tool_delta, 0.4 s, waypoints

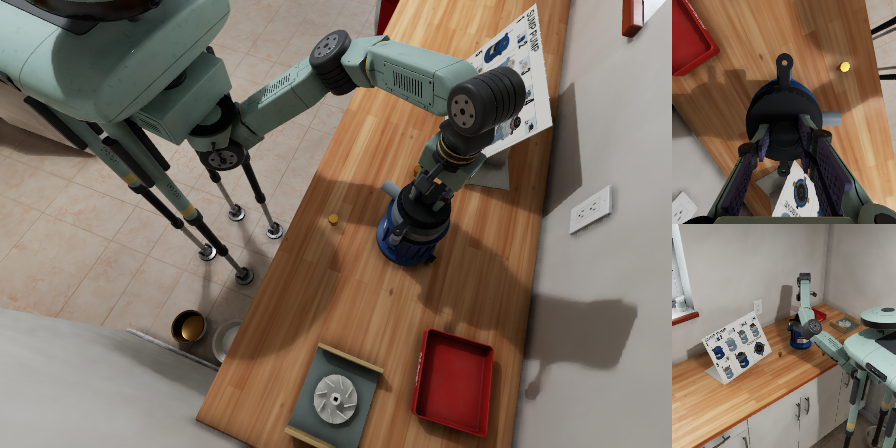R 196 552 309, 0 100 0, -71 0 71, 34. Base. Camera 798, 2 91 41, 100 -2 0

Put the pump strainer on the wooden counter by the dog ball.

R651506498500500500493 B500500500
